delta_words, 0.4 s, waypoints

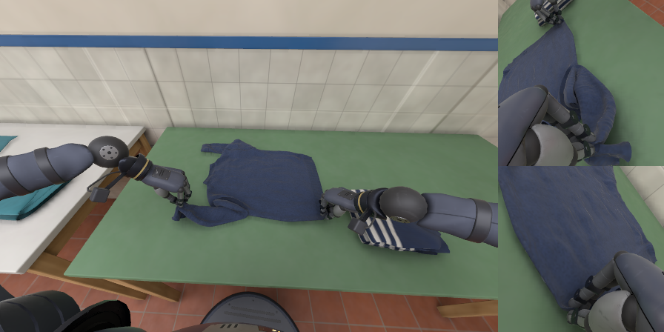R 251 497 265, 0 100 0, -51 1 86, 0, tips 15 39 125, 20 54 126, 7 52 127, -13 47 122, -27 49 109. L -214 444 278, 0 100 0, -100 0 -4, 0, tips 15 -40 125, 23 -51 126, 5 -51 126, -12 -47 121, -28 -49 110. Head 7 46. Camera 520, 0 72 70, 100 0 0

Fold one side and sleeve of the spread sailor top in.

R right 0t504537482i500478491m499487493r500500500l500500500 L right 30 up 48 near 2 ccw 11 open 1t504464482i496520491m500509495r500500500l500500500
